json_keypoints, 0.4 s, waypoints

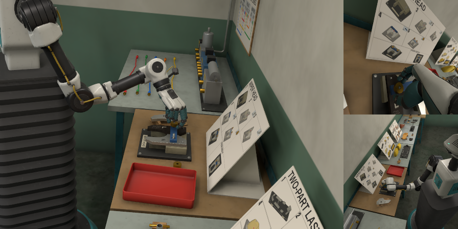R 481 -315 80, 0 2 -100, 40 -91 -1, 37, tips 15 21 124, 24 73 125, 6 73 125, -10 40 66, -21 39 59. Base. Camera -192 -1529 764, 43 80 -42, 89 -44 9
{"arm": {"points": [480.6, -317.0, 200.5, 469.7, -289.3, 80.8, 492.6, -341.1, 80.1], "thumb": [14.8, 21.2, 124.2], "index": [24.0, 72.9, 125.2], "middle": [5.8, 72.7, 125.3], "ring": [-9.7, 40.2, 66.0], "little": [-21.4, 38.7, 59.1]}, "base": [0.0, 0.0, 0.000]}

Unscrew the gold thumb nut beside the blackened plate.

{"arm": {"points": [483.0, -315.4, 199.4, 483.9, -300.0, 79.4, 480.6, -329.6, 79.3], "thumb": [16.0, 33.2, 122.8], "index": [23.6, 66.5, 125.4], "middle": [5.9, 65.5, 124.4], "ring": [-9.8, 40.3, 64.0], "little": [-20.8, 38.9, 58.2]}, "base": [0.0, 0.0, 0.001]}
